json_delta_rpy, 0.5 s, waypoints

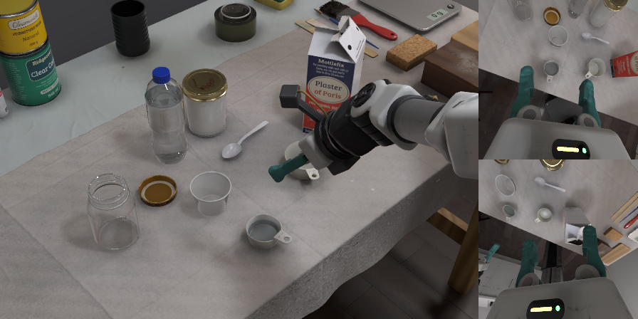R 501 -234 1265, 0 0 -100, 0 -100 0, 72. L 458 66 1127, 52 -37 -77, -58 -81 0, 72. Camera 478 739 1770, 7 -72 -70, -100 -8 -1

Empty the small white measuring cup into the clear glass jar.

{"right": {"position": {"x": 0.2, "y": -0.3, "z": -83.2}, "rotation": {"roll": 0.0, "pitch": -0.1, "yaw": 0.0}}, "left": {"position": {"x": -0.4, "y": -0.6, "z": -83.7}}}
